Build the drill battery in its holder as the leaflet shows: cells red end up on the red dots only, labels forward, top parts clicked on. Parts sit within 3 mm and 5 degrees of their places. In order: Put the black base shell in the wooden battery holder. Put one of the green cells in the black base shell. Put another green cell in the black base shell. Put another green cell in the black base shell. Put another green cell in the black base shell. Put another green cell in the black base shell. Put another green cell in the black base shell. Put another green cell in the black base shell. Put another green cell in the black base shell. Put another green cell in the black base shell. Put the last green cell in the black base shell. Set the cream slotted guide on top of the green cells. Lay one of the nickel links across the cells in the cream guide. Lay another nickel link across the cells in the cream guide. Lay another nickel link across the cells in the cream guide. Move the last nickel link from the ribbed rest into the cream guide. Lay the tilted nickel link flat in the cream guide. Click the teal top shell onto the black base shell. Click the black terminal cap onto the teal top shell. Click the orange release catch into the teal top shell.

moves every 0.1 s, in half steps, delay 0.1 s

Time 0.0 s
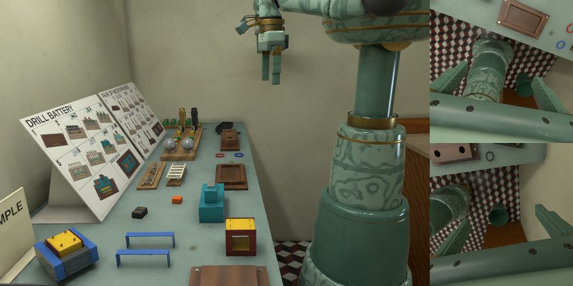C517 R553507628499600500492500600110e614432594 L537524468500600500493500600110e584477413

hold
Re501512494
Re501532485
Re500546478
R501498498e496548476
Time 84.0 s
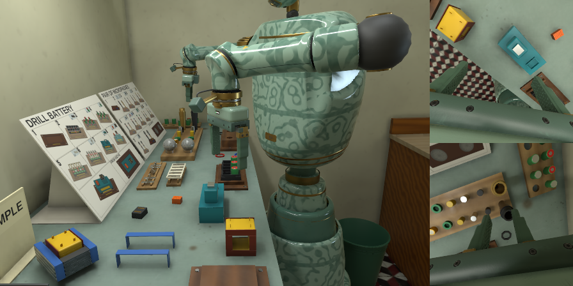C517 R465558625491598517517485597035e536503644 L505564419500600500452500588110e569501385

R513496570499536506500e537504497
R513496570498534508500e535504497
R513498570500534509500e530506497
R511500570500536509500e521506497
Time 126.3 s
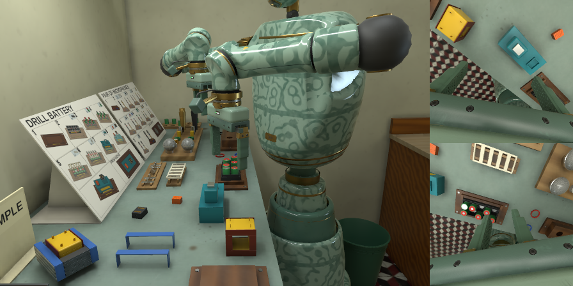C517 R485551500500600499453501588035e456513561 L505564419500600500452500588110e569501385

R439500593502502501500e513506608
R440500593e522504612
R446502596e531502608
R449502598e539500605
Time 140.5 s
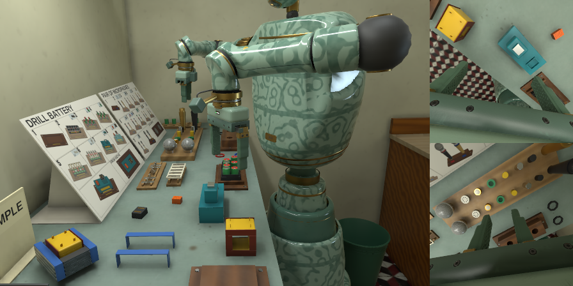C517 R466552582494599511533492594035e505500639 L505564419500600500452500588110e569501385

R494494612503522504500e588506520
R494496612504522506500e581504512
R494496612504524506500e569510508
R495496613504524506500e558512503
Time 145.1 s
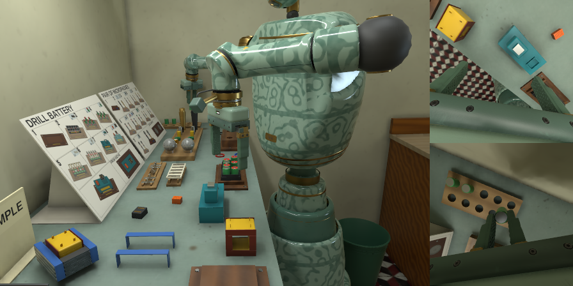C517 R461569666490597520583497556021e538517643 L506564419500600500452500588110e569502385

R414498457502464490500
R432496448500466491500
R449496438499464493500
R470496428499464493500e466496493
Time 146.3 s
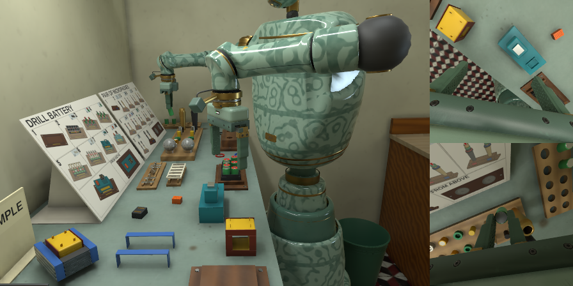C517 R442566616496599513514487598021e509510640 L505564419500600499452500588110e569501385

R527492396497466492500e460490486
R525492397495466491500
R525492397495464491500
R525492397494464493500
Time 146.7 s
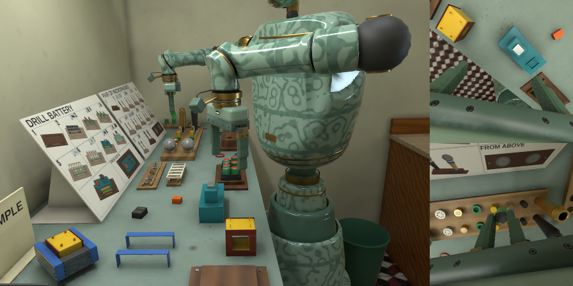C517 R448565593499599511486489598021e501507637 L505564419500600499452500588110e569502385

R525492397494464493500
R525492397494464493500
R525494395494466495500
R527492396494466495500e433480444
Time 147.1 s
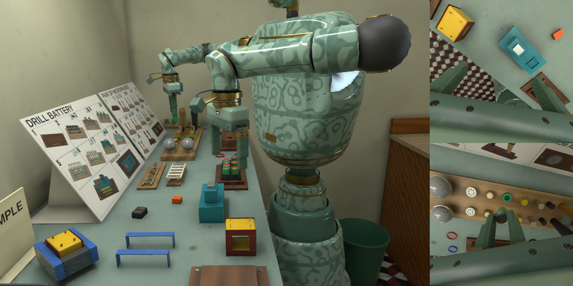C517 R454563570502600508458493591021e487503629 L505564419500600499452500588110e569501385

R529492396494464495500e435478436
R526492397494464495500e437476428
R526492397494464495500
R529490396494464495500
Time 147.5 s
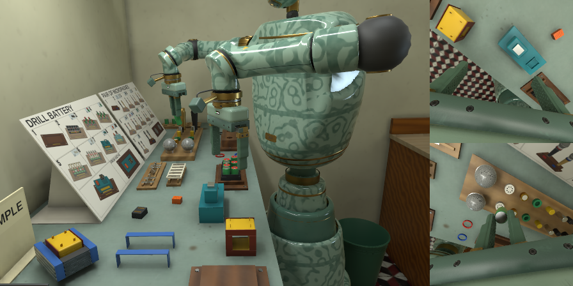C517 R460562547504600505435498576021e472499615 L505564419500600499452500588110e569502385

R529492396494464495500
R529492396491466496500
R531490397491466496500
R531490397491464496500
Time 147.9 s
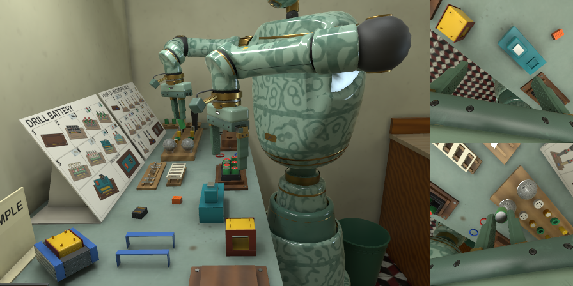C517 R466560525506600503417504555021e461496595 L505564419500600499452500588110e569502385

R531492397491464496500
R531492397491464496500
R531490397492464498500
R532490396492466498500
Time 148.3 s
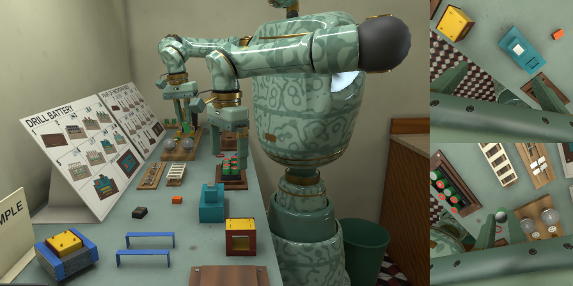C517 R473559500510600500404509526021e456496568 L505564419500600499452500588110e569502385

R534492396490466498500
R533492398490464498500
R530490399489464499500
R531490406489466499500
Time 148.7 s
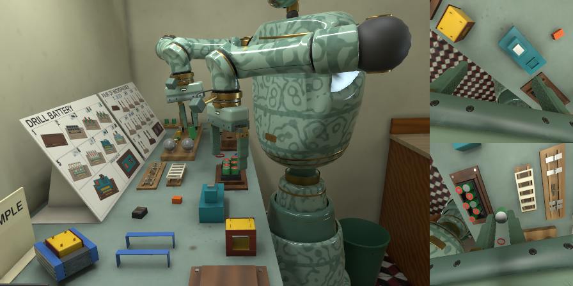C517 R480557480512599498401512502021e457498551 L505564419500600499452500588110e569502385

R530492417490466498500
R530492437489464499500
R530494459489464499500
R531494481487466498500
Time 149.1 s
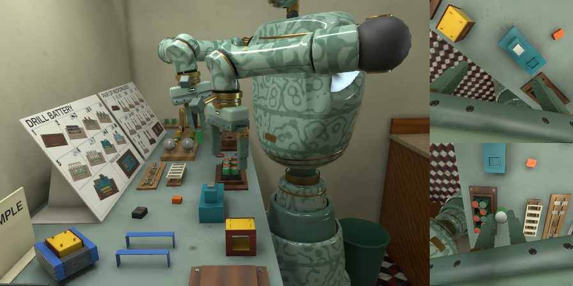C517 R487556462514599495404512474021e462501535 L505564419500600500452500588110e569502385

R529496498489468499500
R520496505494480499500
hold
hold
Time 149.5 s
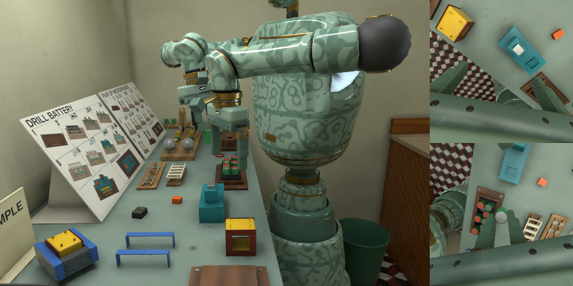C517 R492555460516598492412510453021e462504534 L505564419500600500452500588110e569502385

hold
R513500524496486500500
R528498549493470501500
R535498572491464500500
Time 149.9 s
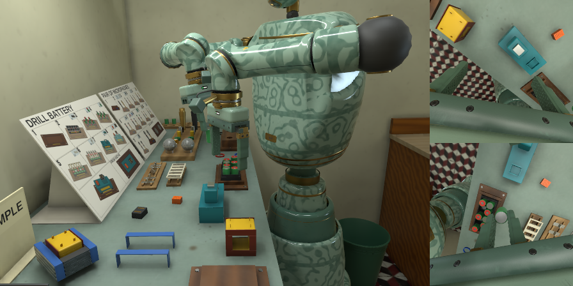C517 R494555464517598490416509446021e461504536 L505564419500600500452500588110e569502385

R534500587491464500500e478524569
R534500596491464500500
R533502598491464500500
R531516590494468499500
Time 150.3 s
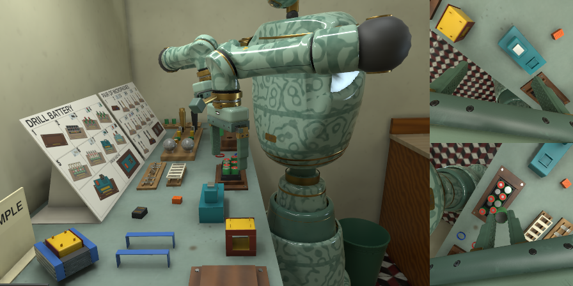C517 R502555483519597487434503425021e457508550 L505564419500600500452500588110e569502385

R526534576496474500500
R514562544497484501500
R507582514
R502572501
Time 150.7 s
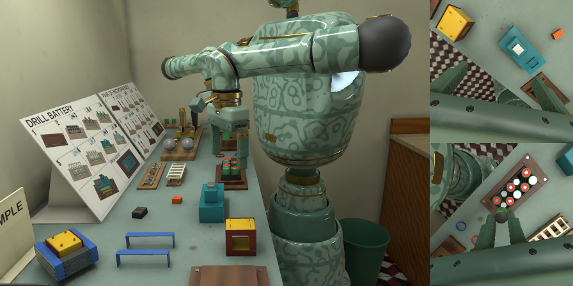C517 R506566496521597487447500415021e456517563 L505564419500600500452500588110e569502385

R502550501
R501530503e509532509
R499518502e507522508
R500508500
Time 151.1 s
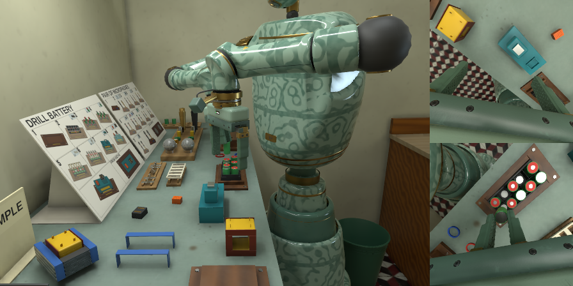C517 R506576496520597487447500415021e459527565 L505564419500600500452500588110e569502385

hold
hold
hold
R500514500
R501530498497500501500
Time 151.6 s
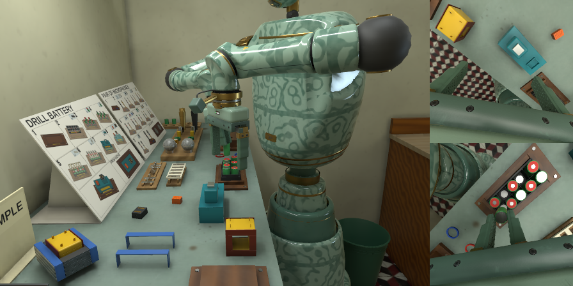C517 R506577496520597487447500415021e459528565 L505564419500600500452500588110e569501385

R501530498
R500522500
R500520500
R502520501
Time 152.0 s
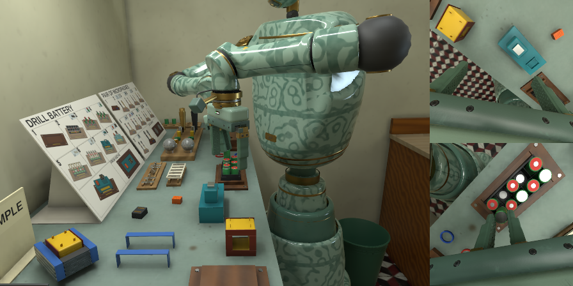C517 R506583495520597486447499415021e461533566 L505564419500600500452500588110e569501385

R502516501
R502512501
hold
hold
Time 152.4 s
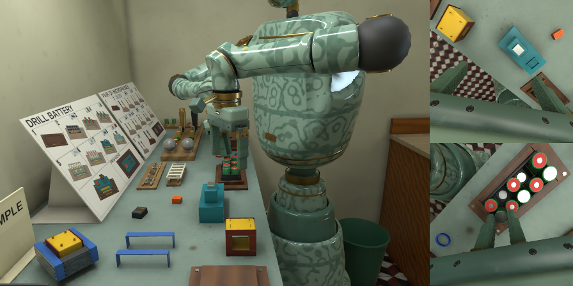C517 R506587495520597486447499415021e462535567 L505564419500600500452500588110e569501385

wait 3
R502498501
hold
hold
R502498501500500500510
R502498501500500500509
hold
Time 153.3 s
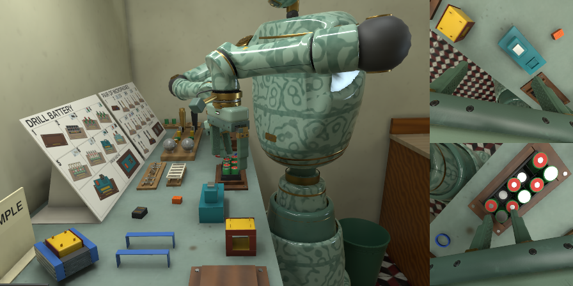C517 R506587495520597486447499415031e462535567 L505564419500600500452500588110e569501385

hold
R500492500 L511504496
R502476501 L527514489
R502464501500500500505 L546526482
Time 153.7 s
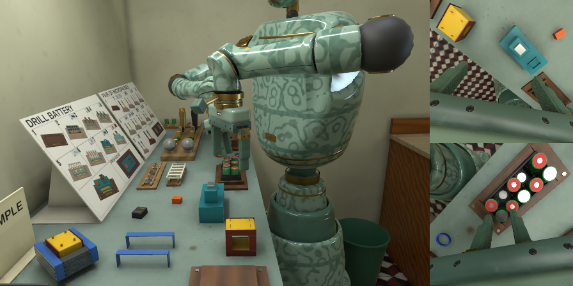C517 R506585495520597486447499415030e462534567 L507565419500600499452500588110e569502385

R500460500 L564534473
R500468500 L573540468
L575542467
R502496501 L570538469
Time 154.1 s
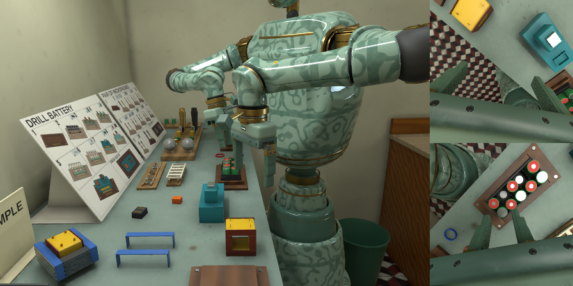C517 R507578495520597486447499415035e460529566 L521573412500600500452500588110e583506382

L558530476
L537520487
L516508494
hold
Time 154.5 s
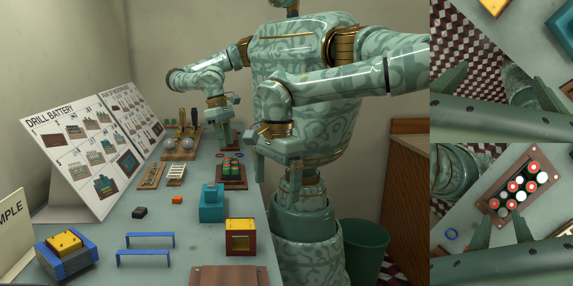C517 R507578495520597486447499415035e459529565 L532579408500600500452500588110e597508382

hold
R500500500
hold
hold
R500500500
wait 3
B496494500
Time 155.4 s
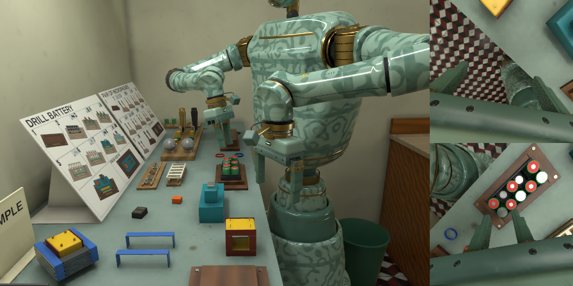C517 R506578495520597486447499415035e460529565 L532579408500600500452500588110e597508382

B490483500
B485474500
B482470499
B482470499
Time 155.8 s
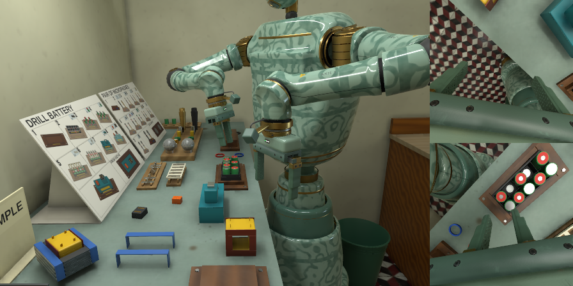C517 R507578503520597486447499415035e460529573 L532579415500600500452500588110e598508390

B485476500
B491486500
hold
hold
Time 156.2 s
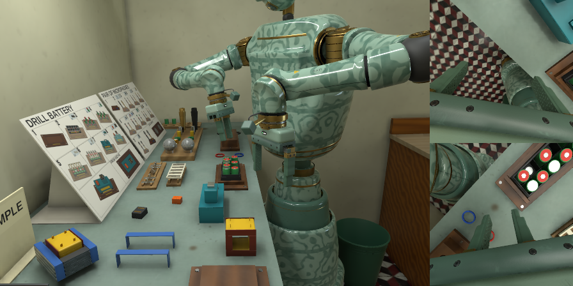C517 R507578516520597486447498416035e461529585 L532578428500600499452501588110e598508402

hold
hold
hold
hold
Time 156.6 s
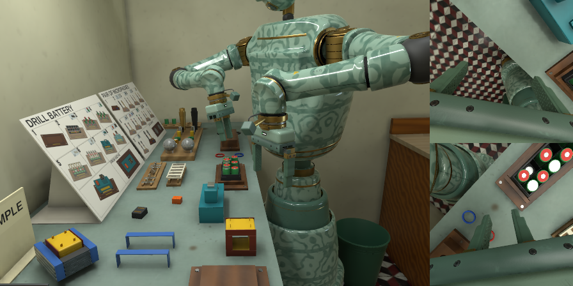C517 R507578515520597486447499415035e461529585 L532579428500600500453500588110e598508402

hold
R500474500
R499450497500502500500
R494442490503512499500
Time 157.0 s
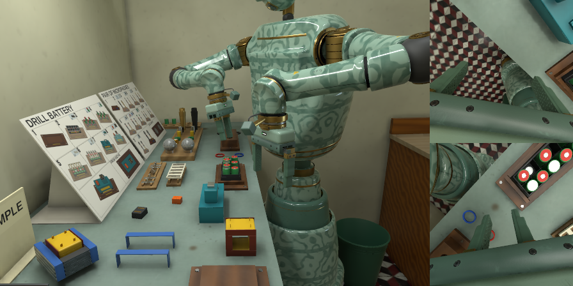C517 R507576515520597486447499415035e460527585 L532579428500600500453500588110e598508402

R488444483505524498500
R481452484508530497500
R476462491509534495500
R471476506509536495500
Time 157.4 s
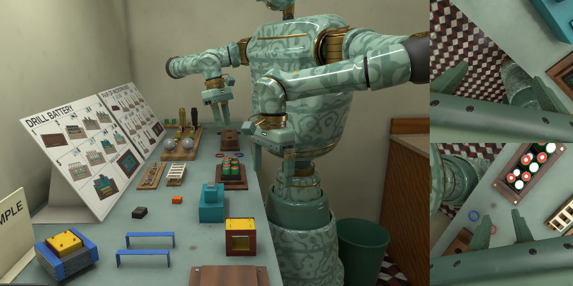C517 R504564512518597486434502425035e457516582 L532579427500600500452500588110e598508401

R464488520508536497500
R460496532508534497500
R459498540508534497500
R456500541507536499500
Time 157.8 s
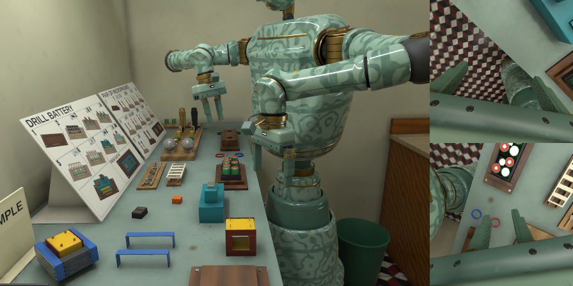C517 R497561516518598488416509446035e457510588 L532579428500600500453500588110e598508401

R457500539507536499500
R459500540508536497500
R459500540508536497500
R459500540508536497500
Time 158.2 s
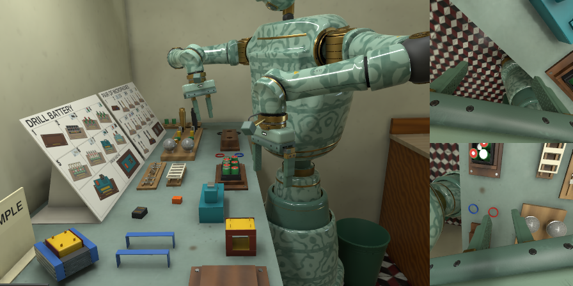C517 R487561525516598488405512472035e458508601 L532579428500600500453500588110e598508401

R459500540508534497500
R461500541507534499500
R463500545507536499500
R465500545507536499500
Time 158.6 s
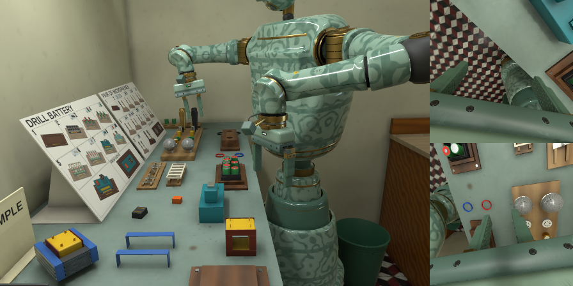C517 R478561534515598489401515499035e461506611 L532579428500600500453500588110e598508401

R468500545507536499500
R470500545507536499500
R469500547507536499500
R472500549507536499500
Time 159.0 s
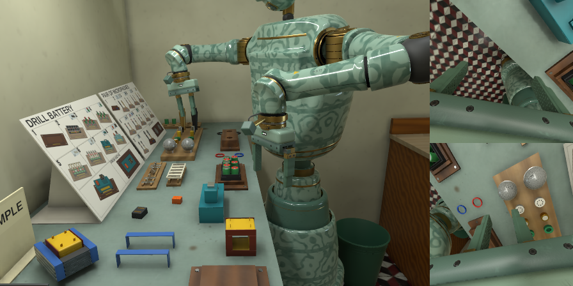C517 R471561544514599490405516528035e465504621 L532579428500600500453500588110e598508401

R476500551507536499500
R478500551505536498500
R478500551505534498500
R480500552507534499500
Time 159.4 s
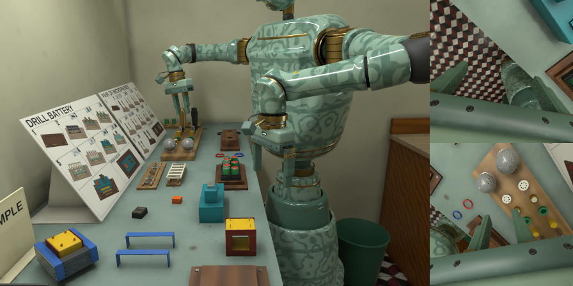C517 R465561555512599491417515554035e471504631 L532579428500600500453500588110e598508401

R481500553507536499500
R486500553505536498500
R487500556505536498500
R488500558507536499500
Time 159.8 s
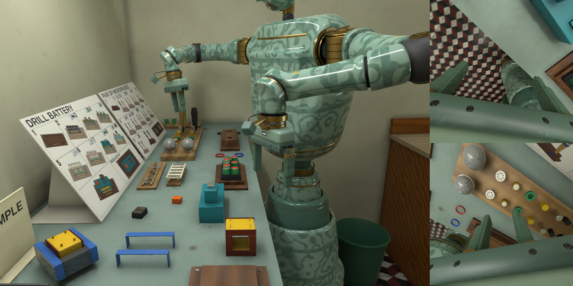C517 R461561566511599491435514575035e478503639 L532579428500600500453500588110e598508401

R489500557506536501500
R489498557504536500500
R491498557504536500500
R491500557505536498500
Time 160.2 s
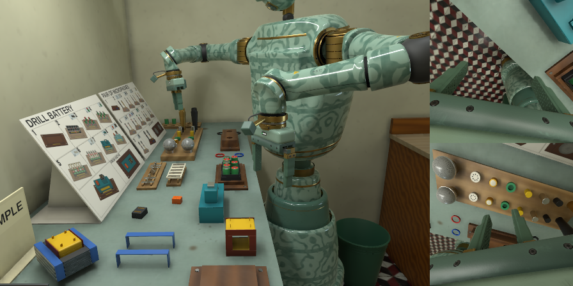C517 R458561579510599492459511590035e486504647 L532579428500600500453500588110e598508401

R491500557505536498500
R491500557504536500500
R491500557506536501500
R491500557506536501500
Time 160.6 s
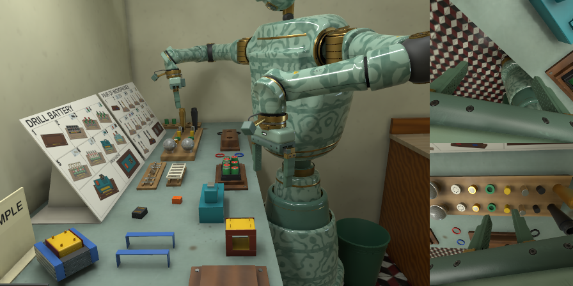C517 R456561592508599493486508599035e495504653 L532579428500600500453500588110e598508401

R489500557504536500500
R489500557504536500500
R491500557504536500500
R490500559504536500500
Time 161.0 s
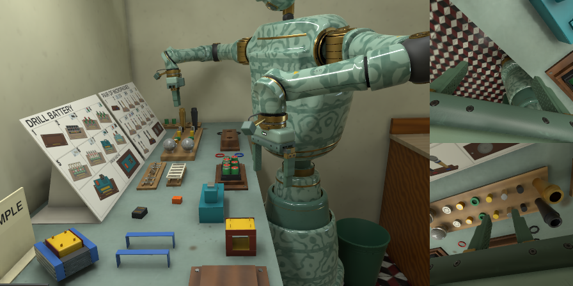C517 R453562605507600494514505599035e502504657 L532579428500600500453500588110e598508401

R489498557504536500500e525506512
R489498557504536502500
R491500557504536502500
R491500557504536500500
